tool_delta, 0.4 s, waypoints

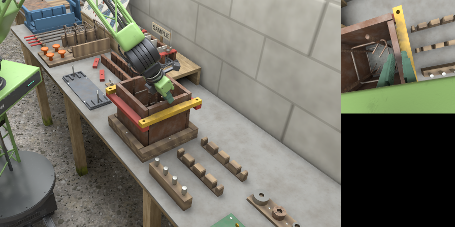R 30 731 1036, 39 88 27, 59 -1 -81, 19. Base. Camera 950, 3 61 79, 100 -5 0

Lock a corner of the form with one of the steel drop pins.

R467536459493499512517 B500500500
